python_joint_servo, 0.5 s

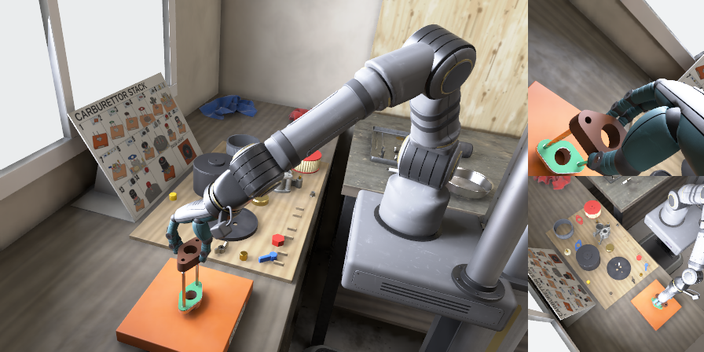R joints -72 30 -29 100 -29 36 80, 443 313 978, 0 2 -100, 99 -16 0, 36, tips 13 13 105, 20 61 106, 6 61 105. Torso joints 585. Base. Camera 209 779 1430, 21 -84 -49, -95 -29 9
arm.servo_j([-1.256, 0.516, -0.500, 1.745, -0.513, 0.622, 1.404])
arm.gripper.move(0.036)
arm.move_thumb(0.013, 0.013, 0.105)
arm.move_index(0.020, 0.061, 0.106)
arm.move_middle(0.006, 0.061, 0.105)
torso.move(0.585)
base.move(0.000, 0.000, 0.000)

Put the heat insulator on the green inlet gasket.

arm.servo_j([-1.261, 0.588, -0.508, 1.763, -0.523, 0.548, 1.460])
arm.gripper.move(0.021)
arm.move_thumb(0.014, 0.031, 0.102)
arm.move_index(0.019, 0.052, 0.104)
arm.move_middle(0.005, 0.053, 0.102)
base.move(0.000, 0.000, 0.001)
